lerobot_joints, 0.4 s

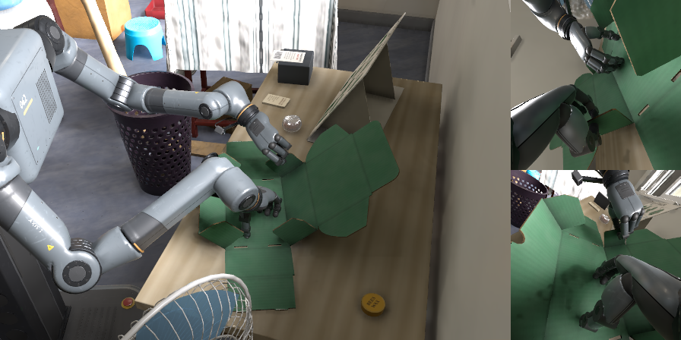R joints 26 19 -22 96 46 -77 -27, 590 -80 18, 1 1 -100, 50 86 1, 70, tips 16 3 123, 27 90 125, 6 88 124, -17 91 121. L joints 25 28 -28 99 42 -43 -56, 679 88 76, 71 0 -70, -18 97 -17, 0, tips 15 -37 107, 24 -50 108, 6 -45 63, -14 -43 57. Torso joints 646. Base. Camera 566 -963 926, 2 76 -64, 100 -4 -2
{"right_j1.pos": 25.7, "right_j2.pos": 19.0, "right_j3.pos": -21.6, "right_j4.pos": 95.6, "right_j5.pos": 45.7, "right_j6.pos": -76.8, "right_j7.pos": -26.9, "right_grip.pos": 73, "right_thumb_x.pos": 16.5, "right_thumb_y.pos": 2.7, "right_thumb_z.pos": 123.2, "right_index_x.pos": 27.5, "right_index_y.pos": 89.6, "right_index_z.pos": 125.2, "right_middle_x.pos": 5.6, "right_middle_y.pos": 88.5, "right_middle_z.pos": 124.2, "right_ring_x.pos": -16.5, "right_ring_y.pos": 90.6, "right_ring_z.pos": 121.1, "left_j1.pos": 24.7, "left_j2.pos": 27.8, "left_j3.pos": -28.0, "left_j4.pos": 98.7, "left_j5.pos": 41.8, "left_j6.pos": -42.6, "left_j7.pos": -55.6, "left_grip.pos": 0, "left_thumb_x.pos": 15.1, "left_thumb_y.pos": -36.6, "left_thumb_z.pos": 107.3, "left_index_x.pos": 24.2, "left_index_y.pos": -49.6, "left_index_z.pos": 108.5, "left_middle_x.pos": 5.6, "left_middle_y.pos": -44.9, "left_middle_z.pos": 63.4, "left_ring_x.pos": -13.6, "left_ring_y.pos": -42.8, "left_ring_z.pos": 56.7, "t1.pos": 645.5, "forward.pos": 0.0, "left.pos": 0.0, "turn_left.pos": 0.0}

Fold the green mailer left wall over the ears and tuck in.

{"right_j1.pos": 25.3, "right_j2.pos": 18.8, "right_j3.pos": -22.1, "right_j4.pos": 93.8, "right_j5.pos": 45.4, "right_j6.pos": -75.8, "right_j7.pos": -27.6, "right_grip.pos": 71, "right_thumb_x.pos": 16.7, "right_thumb_y.pos": 4.6, "right_thumb_z.pos": 124.3, "right_index_x.pos": 27.5, "right_index_y.pos": 89.6, "right_index_z.pos": 125.3, "right_middle_x.pos": 5.6, "right_middle_y.pos": 89.2, "right_middle_z.pos": 124.1, "right_ring_x.pos": -16.7, "right_ring_y.pos": 90.5, "right_ring_z.pos": 121.1, "left_j1.pos": 25.7, "left_j2.pos": 27.5, "left_j3.pos": -28.0, "left_j4.pos": 97.5, "left_j5.pos": 41.7, "left_j6.pos": -42.1, "left_j7.pos": -56.1, "left_grip.pos": 0, "left_thumb_x.pos": 20.6, "left_thumb_y.pos": -50.9, "left_thumb_z.pos": 99.4, "left_index_x.pos": 23.2, "left_index_y.pos": -35.2, "left_index_z.pos": 97.2, "left_middle_x.pos": 5.6, "left_middle_y.pos": -45.0, "left_middle_z.pos": 63.7, "left_ring_x.pos": -13.4, "left_ring_y.pos": -42.4, "left_ring_z.pos": 56.6, "t1.pos": 645.0, "forward.pos": 0.0, "left.pos": 0.0, "turn_left.pos": 0.0}
